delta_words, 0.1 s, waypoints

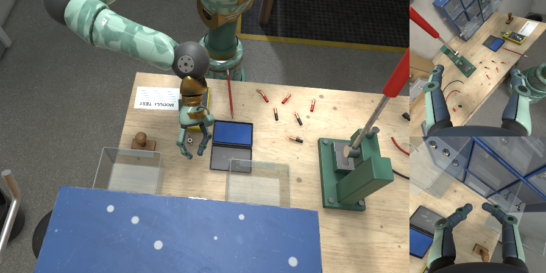R -5 555 247, 5 74 -67, -84 -34 -43, 12, tips 0 -12 96, 0 10 97. L 365 401 596, -49 56 -67, -57 38 73, 83, tips 0 50 96, 0 -49 97. Camera 775, 2 89 45, 100 -3 0

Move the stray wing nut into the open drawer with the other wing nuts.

R left 3 down 18 away 20 tipaway 3 cw 2 tipright 2 open 6t500497500i500504501 L right 0 tipaway 0
